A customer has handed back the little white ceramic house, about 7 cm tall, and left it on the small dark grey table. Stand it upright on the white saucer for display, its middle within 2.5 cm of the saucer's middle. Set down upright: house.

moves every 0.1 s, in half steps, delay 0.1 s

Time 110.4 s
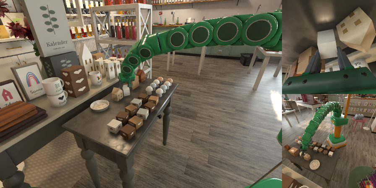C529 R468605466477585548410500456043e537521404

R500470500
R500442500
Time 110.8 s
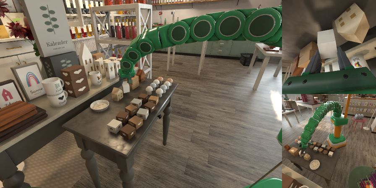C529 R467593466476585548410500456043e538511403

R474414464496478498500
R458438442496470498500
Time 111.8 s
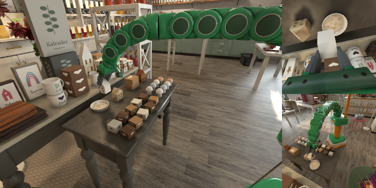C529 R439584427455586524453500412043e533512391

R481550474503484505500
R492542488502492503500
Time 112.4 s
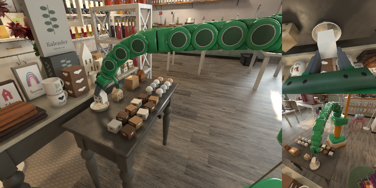C529 R437593423451585522460500408043e533520391

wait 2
R497500502
R492504505
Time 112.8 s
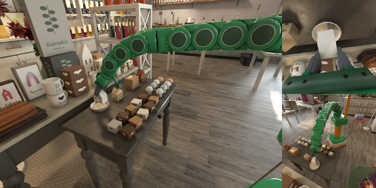C529 R437593423451585522460500408043e533520391

R485514507
R485524510e482536498
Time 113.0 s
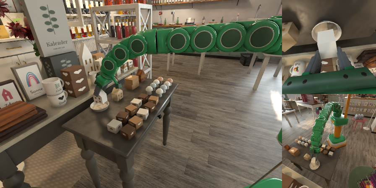C529 R435593424451585521460500408043e531524391

R487534509e481524493
R492532505e487520494
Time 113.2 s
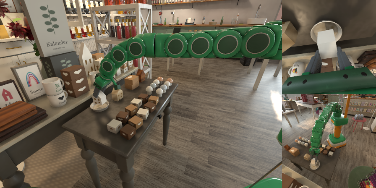C529 R434597425451585521460500408043e529528391

R496526500e493520497
R498518501e497514499
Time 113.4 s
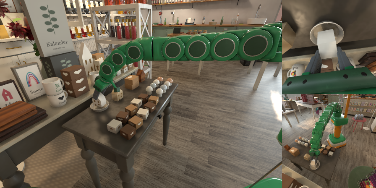C529 R433601426451585521460500408043e529531390

R500514500e496502498
R503510501e496494498
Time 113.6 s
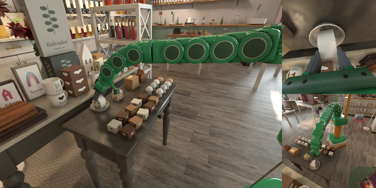C529 R433603426451585522460500408043e528531390

R502502499e496494498
Re497498499
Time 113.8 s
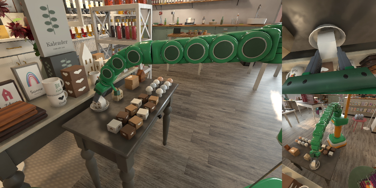C529 R433604426451585522460500408043e528531390

R500500500
hold
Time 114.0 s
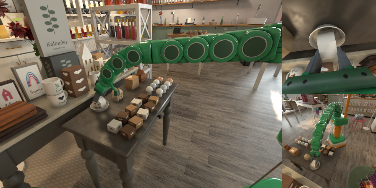C529 R433604425451585521460500408043e528531390

R500500500500500500523
hold
hold
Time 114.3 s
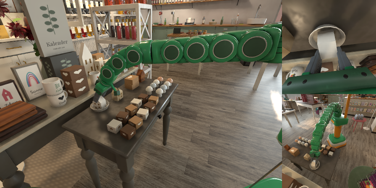C529 R433604425451585521460500408053e528531390

hold
R501498502
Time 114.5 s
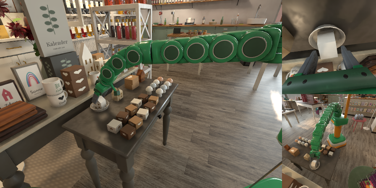C529 R433604425451585521460500408066e528531390

R506488498
R513476494
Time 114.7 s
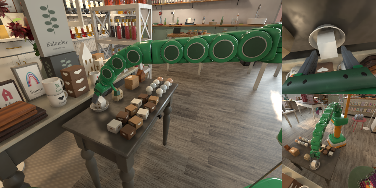C529 R433604426451585521460500408066e528529390

R520458490
R526444485e521422499
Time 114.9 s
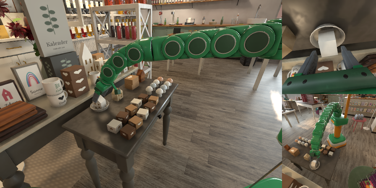C529 R435600425451584522460500408066e530521390

R532432487e524416496
R531428485e522412490
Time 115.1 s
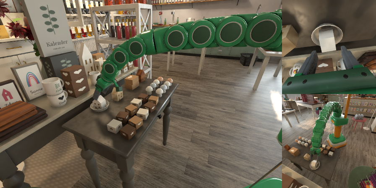C529 R438594423451584522460500408066e533511389

R526430488
R521438489
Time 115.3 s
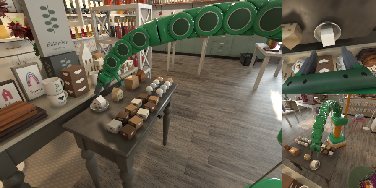C529 R441585422450584522460500408066e535502387

R515454493
R509470496
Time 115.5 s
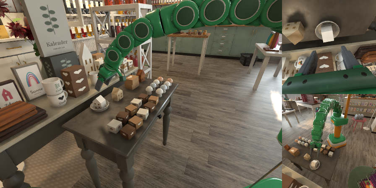C529 R444579421451584522460500409066e536496386

R505486497
R503496498
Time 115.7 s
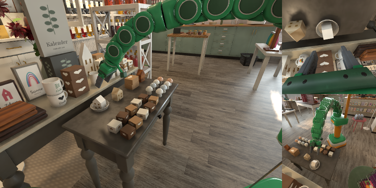C529 R444576421451584522460500409066e537495386

R501500497
hold
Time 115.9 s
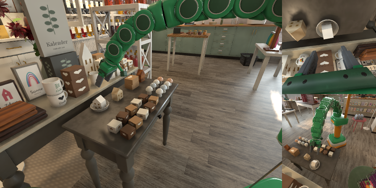C529 R444576421451584522460500409066e537494386

hold
hold
